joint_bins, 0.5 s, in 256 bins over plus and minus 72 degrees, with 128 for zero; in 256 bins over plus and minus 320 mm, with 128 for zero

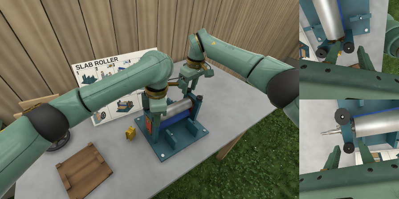R joints 90 25 -79 57 -138 114 144, 624 -232 169, 0 -1 -100, -48 88 -1, 45. L joints 79 -2 -69 79 116 -133 -146, 471 -61 172, 1 -2 -100, -100 -1 -1, 43. Torso joints 321. Base. Head -6 43. Camera 156 -8 562, 73 -7 -68, -10 -100 0

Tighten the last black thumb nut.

133 129 125 129 131 131 114 103 135 129 126 128 135 129 142 102 128 128 128 128 128 128
